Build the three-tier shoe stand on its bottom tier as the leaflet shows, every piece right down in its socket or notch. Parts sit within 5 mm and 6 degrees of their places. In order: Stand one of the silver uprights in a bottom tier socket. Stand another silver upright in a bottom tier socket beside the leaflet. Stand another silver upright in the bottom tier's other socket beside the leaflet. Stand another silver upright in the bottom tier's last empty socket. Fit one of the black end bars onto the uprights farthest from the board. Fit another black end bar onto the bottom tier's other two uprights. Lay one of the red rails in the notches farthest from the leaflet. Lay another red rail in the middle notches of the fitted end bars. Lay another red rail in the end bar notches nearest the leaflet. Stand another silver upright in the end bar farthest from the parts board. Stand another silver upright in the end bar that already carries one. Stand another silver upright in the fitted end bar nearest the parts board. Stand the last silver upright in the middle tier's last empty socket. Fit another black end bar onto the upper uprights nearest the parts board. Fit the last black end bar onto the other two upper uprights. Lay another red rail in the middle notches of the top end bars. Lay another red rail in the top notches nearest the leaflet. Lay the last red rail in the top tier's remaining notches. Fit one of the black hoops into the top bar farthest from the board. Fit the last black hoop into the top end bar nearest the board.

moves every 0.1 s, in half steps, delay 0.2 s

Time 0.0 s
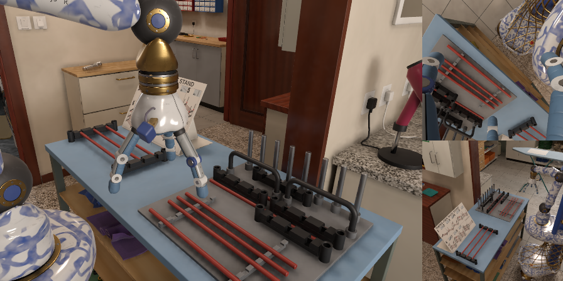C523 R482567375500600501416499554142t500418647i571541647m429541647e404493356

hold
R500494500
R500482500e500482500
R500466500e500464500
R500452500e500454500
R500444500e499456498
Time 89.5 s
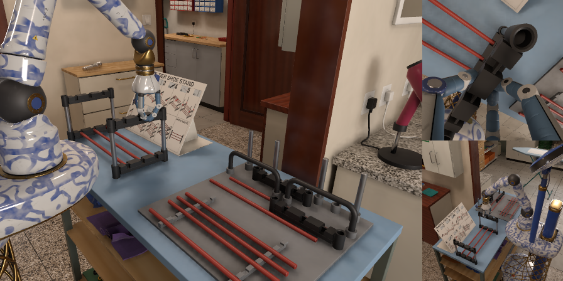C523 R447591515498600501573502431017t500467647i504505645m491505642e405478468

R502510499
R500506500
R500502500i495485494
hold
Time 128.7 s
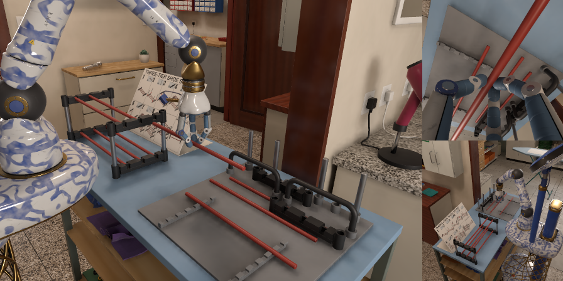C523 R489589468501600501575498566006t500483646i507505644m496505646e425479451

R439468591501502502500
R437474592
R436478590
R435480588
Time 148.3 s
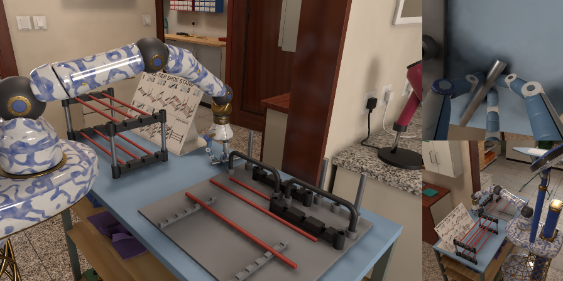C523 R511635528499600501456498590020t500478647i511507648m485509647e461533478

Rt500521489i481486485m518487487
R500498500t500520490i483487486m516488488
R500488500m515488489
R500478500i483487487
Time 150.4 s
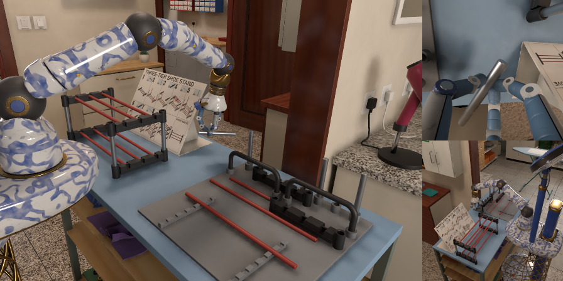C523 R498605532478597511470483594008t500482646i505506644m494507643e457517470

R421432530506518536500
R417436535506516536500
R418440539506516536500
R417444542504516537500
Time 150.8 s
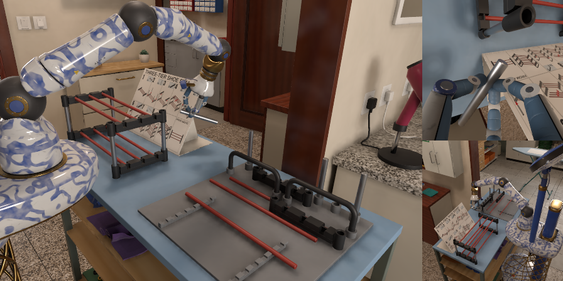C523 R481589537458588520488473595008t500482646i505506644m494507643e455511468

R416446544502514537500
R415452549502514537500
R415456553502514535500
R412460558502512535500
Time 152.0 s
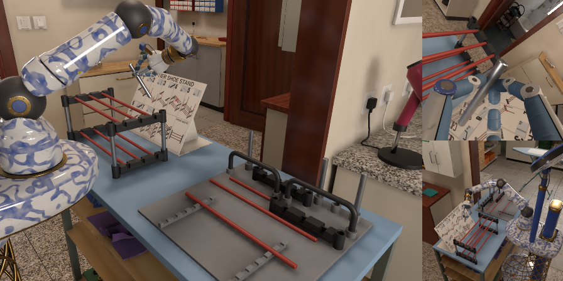C523 R427562571417541537531480593008t500482646i505506644m494507643e450511476

R418488580498506530500
R418492580498506530500
R421496578497504528500
R428500572499504528500
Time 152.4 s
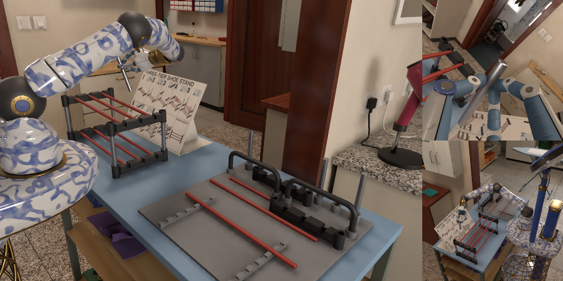C523 R410558587411523539538489592008t500482646i505506644m494507643e448519487

R441504561498504524500
R460504544498504520500
R474504528498502513500
R488504513500502506500
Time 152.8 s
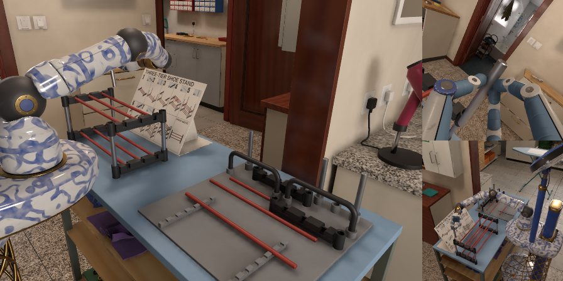C523 R395557601409507540540498592008t500482646i505506644m494507643e442531498

hold
R500500500
hold
hold
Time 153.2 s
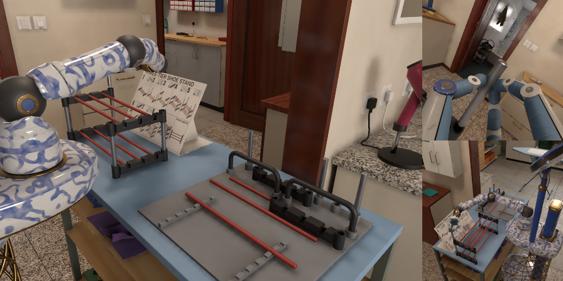C523 R392557605409501541541501591008t500482646i505506644m494507643e440535502

R502500495501500502500
R505500490503500503500
R507498489505500502500
R504500492
R501506496
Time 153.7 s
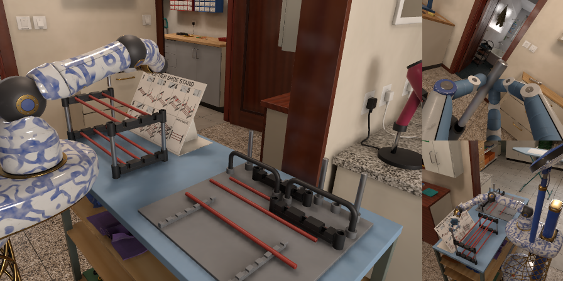C523 R392557604409500541541501591008t500482646i505506644m494507643e442535501

R500510500
R502512499
R500512500
R499512498
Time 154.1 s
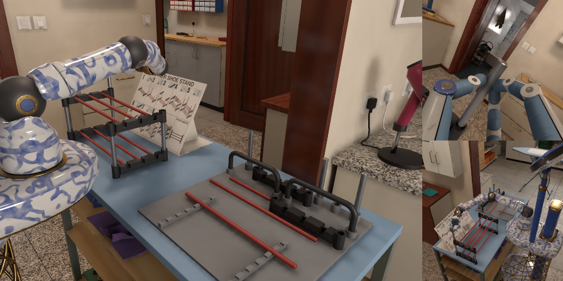C523 R393558603409499541541500591008t500482646i505506644m494507643e442535500

R500512500
R500512500
R500510500
R499510498
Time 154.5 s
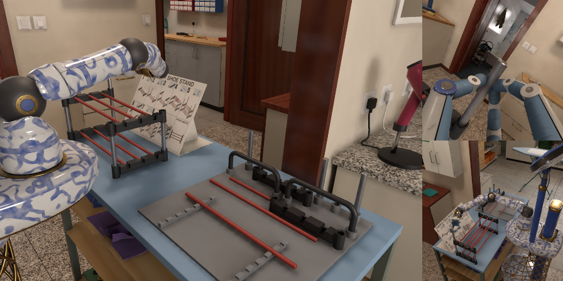C523 R393561603409499541541500591008t500482646i505506644m494507643e443537500

R499510498
R500512500
R500508500
hold
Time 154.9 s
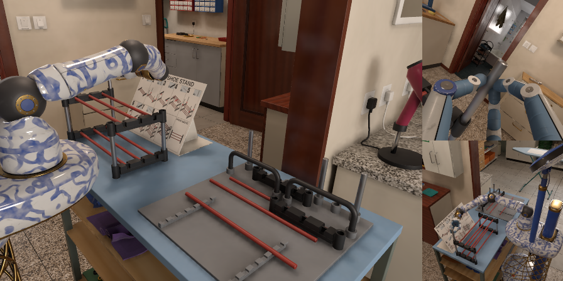C523 R393563603409499541541500591008t500482646i505506644m494507643e443538501

hold
Ri484487487
Rt500516492i488490490m511490491
Rt500506497i501497498m499497499
Rt500496500i513504502m488504503
Rt500494500i516506503m485506503
Rt500494500i516506503m485506503
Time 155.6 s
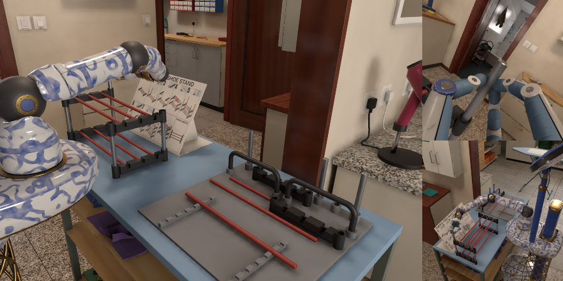C523 R393564603409499541541500591008t500481646i505507644m494507643e443539501

Ri509504502
Rt500499500i503501501m497501501
Rt500501500
R513500494t500502499i497498499m503498499
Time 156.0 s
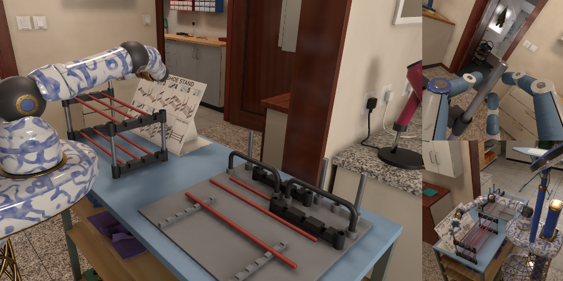C523 R393564603409499541541500591034t500475646i521513646m479513646e443539501

R533500484t500500501i499499500m500499500
R554488466499500498500t500503499i495497498m504497498
R565474450497500497500t500510496i487493494m512493494
R575466436492502490500t500501500i499500500m501500500
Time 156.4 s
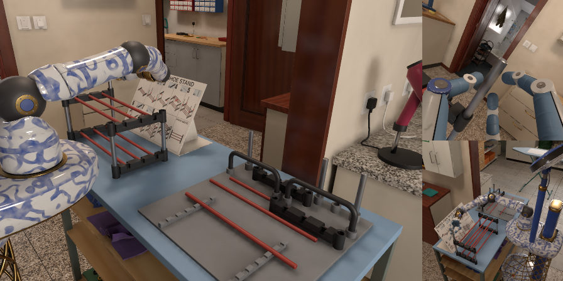C523 R396565602409499541541500591032t500476646i520512646m480512646e444539500

R583466427488504483500i504502502m497502502
R588472425486504477500
R592478424485504476500
R593486425483502474500i501501500
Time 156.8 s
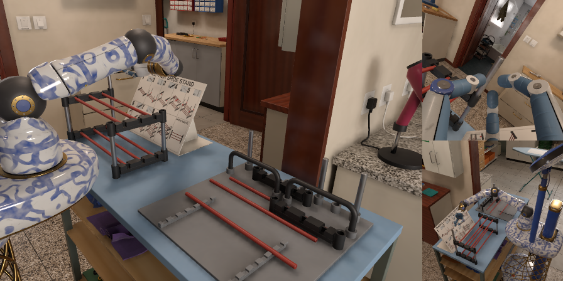C523 R411559590410507543543501590024t500479646i516510645m483510645e451527488

R595492427483504474500
R596498429483504474500
R596504430483504474500
R597508432482504472500
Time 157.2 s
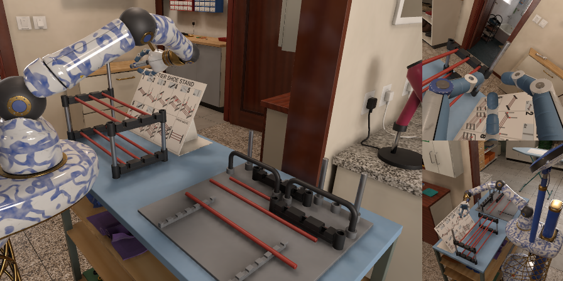C523 R430557574415528544547503588030t500477646i520511646m480511646e453514476

R597512432484506472500
R596516435484506474500
R597520437483506474500
R597522439482506472500
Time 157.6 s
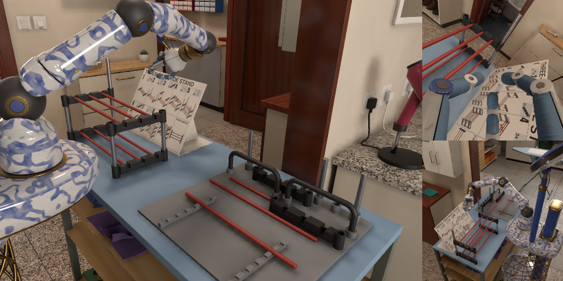C523 R450559560424548544552504585030t500477646i520512646m480511646e453509468

R597524439482508472500
R595524439484508472500
R598526441484508472500
R596528441484508472500
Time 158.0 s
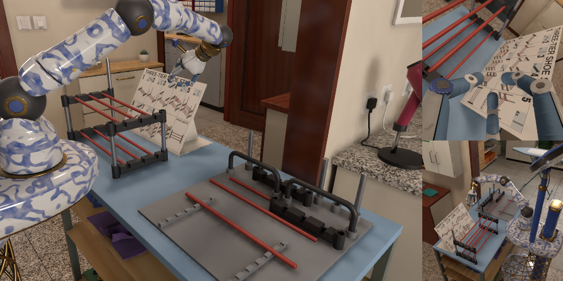C523 R471564547437566541557504582030t500477646i520512646m480511646e454508465

R597530443481508471500
R597530443483508470500
R599528444482508468500
R597528445482508468500
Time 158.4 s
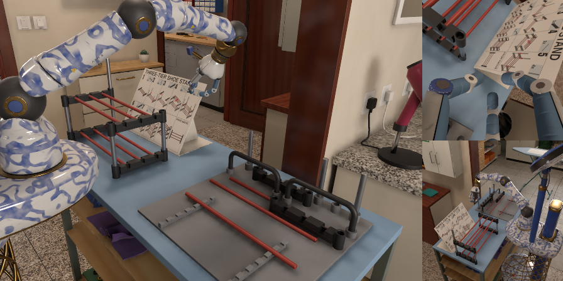C523 R491571535453581536563502578030t500477646i520512646m480511646e456510464

R597530445482510466500
R597532445482512466500
R597532445481512464500
R590534449483510464500
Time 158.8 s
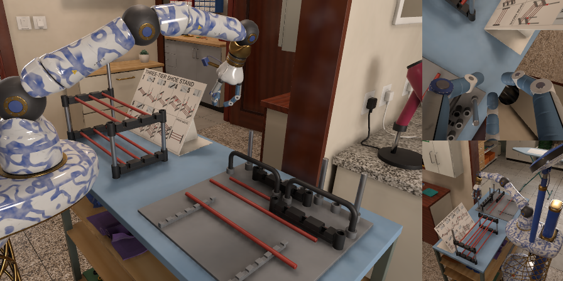C523 R512577523474592528567496574030t500477646i520512646m480511646e458514464

R584540454483510464500
R561542468484510467500
R537544485489508474500
R516530497494504483500
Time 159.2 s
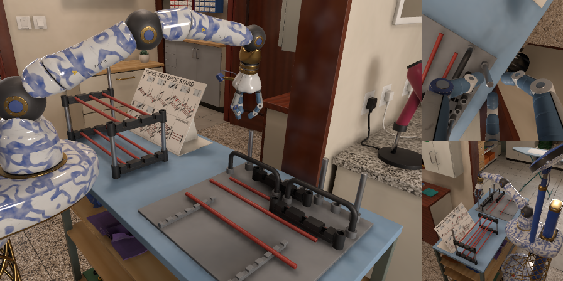C523 R531585512499598518571488569030t500477646i520512646m480511646e460517464

hold
R502502499499500496500
hold
R501500502
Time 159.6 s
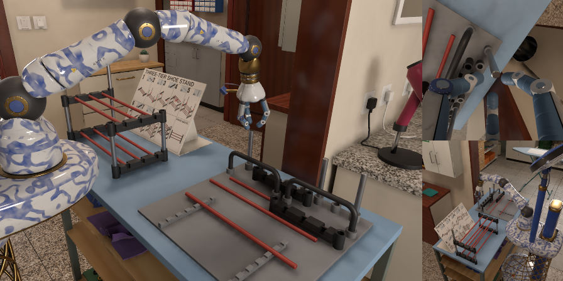C523 R536592510511599512572484567030t500477646i520512646m480511646e458515466

R498510507
R498526511501502497500
R500538513
R501544508
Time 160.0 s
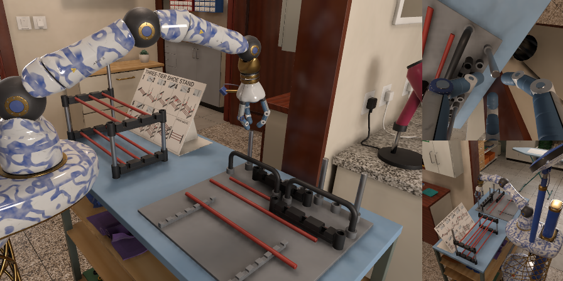C523 R536592510512599512572483567030t500477646i520512646m480511646e458515466

R501538504
R501530502
R501518502
hold
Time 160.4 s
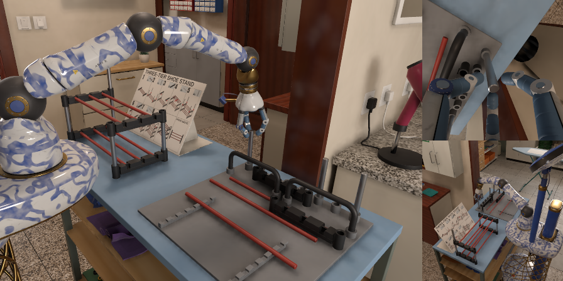C523 R537601512513598512573482566030t500477646i520512646m480511646e459518467

hold
Rt500501500m501500500
Rt500506500i495497500m506497500
Rt500509500i493496500m507496500
Rt500508497i490494496m510494496
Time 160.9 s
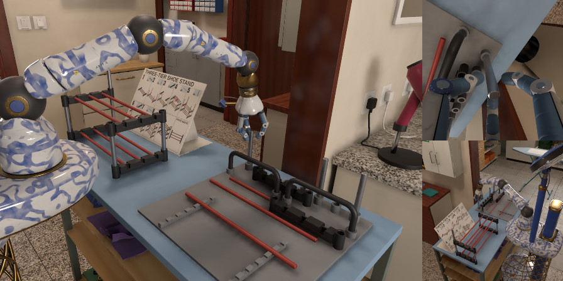C523 R537603512513598513573482566030t500477646i520512646m480511646e460519468

Rt500501500i499499500m502499500
Rt500503501i497498501m503498501
Rt500507497i492495496m509495496
Rt500518490i478488486m521488485
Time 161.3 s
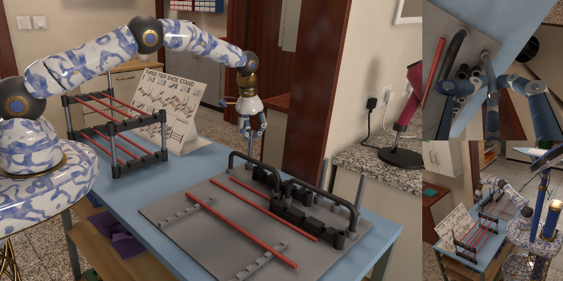C523 R537603512513598513573482566015t500484646i514508645m487508646e460519468

Rt500523485i472484478m528484477
R500492500t500521487i474485479m526485479
R500482500t500521486i473484478m527484478
R500474500
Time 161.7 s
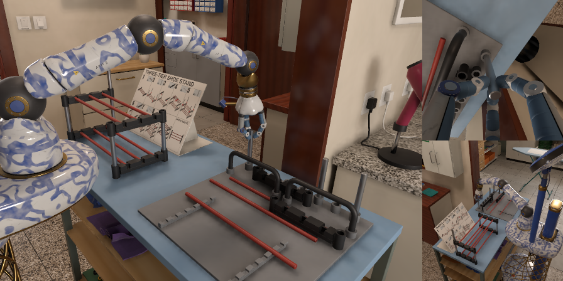C523 R537603512513598513573482566010t500487645i512507645m489506645e460519468

R500472500t500521487
R500470500
R500470500
R500480500
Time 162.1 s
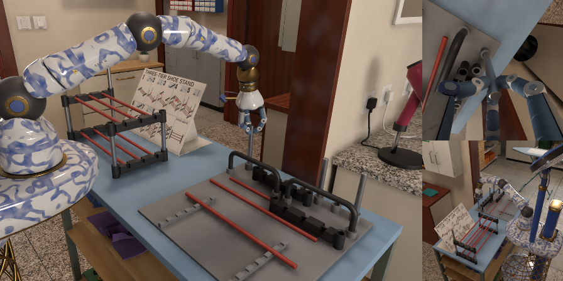C523 R537598512513598513573482566010t500488644i511507645m489506645e459518467

R500492500
hold
hold
R480488509
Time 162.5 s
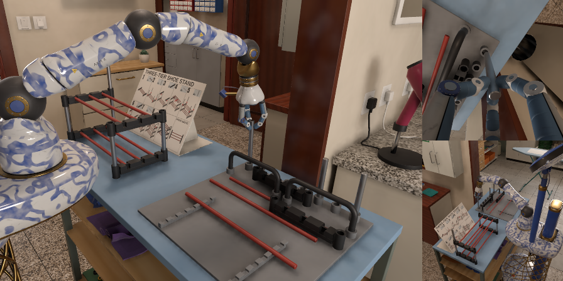C523 R537594512513598513573482566009t500488645i511507645m489506645e458516467

R459476521
R431462533
R415456540
R407452543
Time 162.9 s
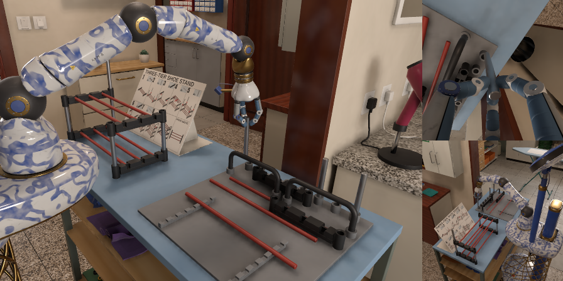C523 R531591515513598513573482566009t500488645i511507645m489506645e456512468

R405452544
R403454544501500502500
R403456544
R403458542e446458498
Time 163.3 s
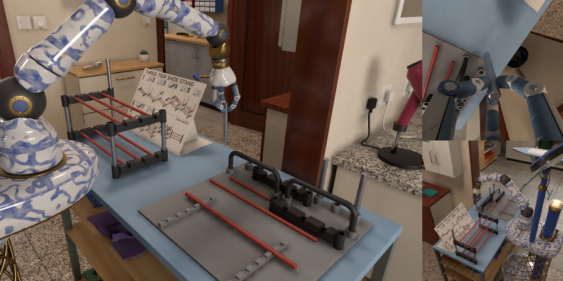C523 R511582524513598513572482566009t500488645i511507645m489506645e443498469

R401458543i473483478m527485478
R402458541
R400458541
R401462539
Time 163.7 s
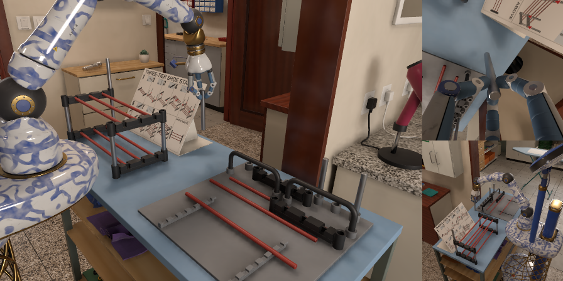C523 R491573533513598513573482566009t500488645i511507645m490506645e431488469

R401462539
R397462540501500502500
R397466538
R397468538
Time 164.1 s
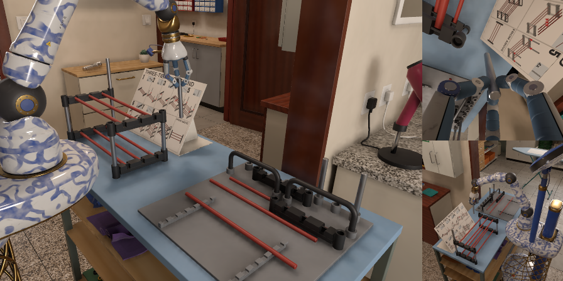C523 R470565541513598512573482566009t500488645i511507645m490506645e419482469

R398468536
R395470534
R394472535
R394474535
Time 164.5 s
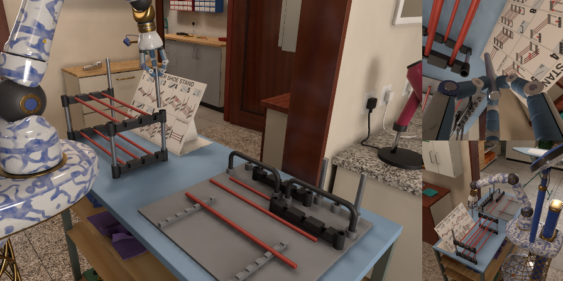C523 R448558548513598512573482566009t500488645i511507645m490506645e410479468

R395476534
R390478532501500502500
R388480531
R390482530
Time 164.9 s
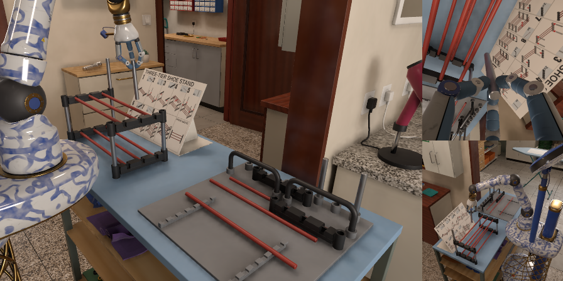C523 R425553555513598512573482566009t500488645i511507645m490506645e403478469

R390486530
R389488528
R389492528501500502500
R388494526i473482478
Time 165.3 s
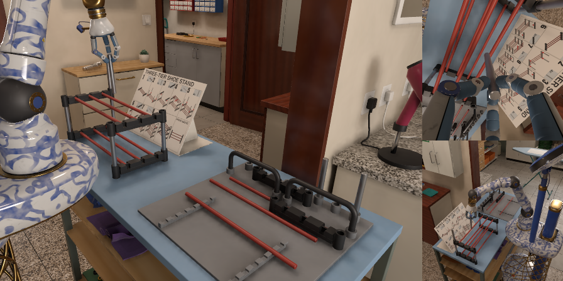C523 R402550561512598512573483566009t500488645i511507645m490506645e397478472

R388498524
R387502522
R388506520
R396512517
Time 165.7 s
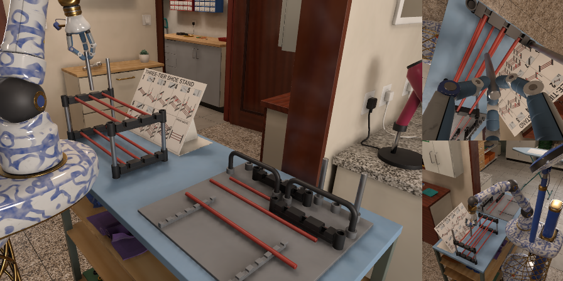C523 R379549566512599512573483566009t500487645i512507645m490506645e391481479

R405516514
R429516510
R453514506501500502500
R480508503
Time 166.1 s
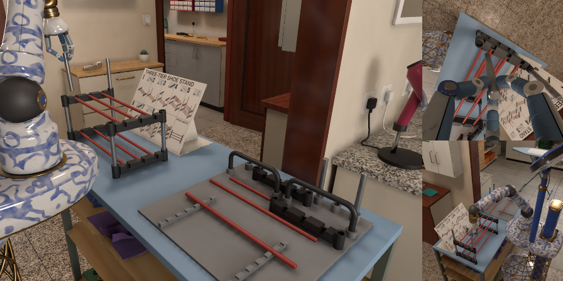C523 R358552569512599512573483566009t500487645i512507645m490506645e383487487

hold
R500498500
hold
hold
hold
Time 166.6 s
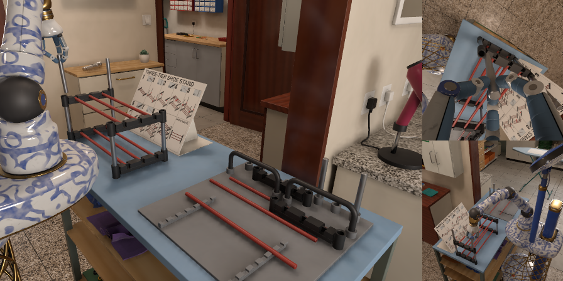C523 R354553570511599512573484566009t500487645i512507645m490506645e380489489

R501500497499500503500
R499500492
R500500489498500505500
R498500488496500506500
R500504494
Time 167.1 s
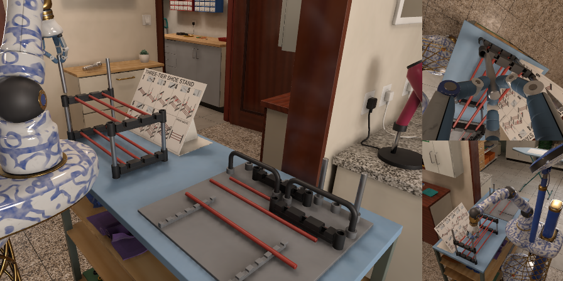C523 R353553569510599511573485566009t500487645i512507645m490506645e381488488

R499508498
R501512497
R501512497
R502512499t500521488i473482477m527485479
